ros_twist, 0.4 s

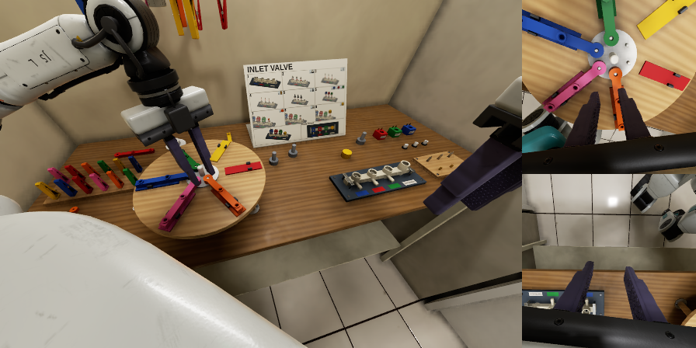R 408 -145 232, 0 0 -100, -57 82 0, 50. L 321 284 162, 2 -15 -99, 95 -29 6, 30. Base. Head 28 46. Camera 142 37 444, 61 33 -72, 47 -88 0

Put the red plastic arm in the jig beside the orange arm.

right_twist: {linear: {x: 0.000, y: 0.000, z: 0.000}, angular: {x: 0.00, y: 0.00, z: 0.00}}
right_gripper: {position: 0.050}
left_twist: {linear: {x: -0.055, y: 0.202, z: 0.068}, angular: {x: 0.08, y: -0.32, z: -0.10}}
left_gripper: {position: 0.030}
cmd_vel: {linear: {x: 0.000, y: 0.000}, angular: {z: 0.000}}
head: {pan: 0.00, tilt: 0.00}
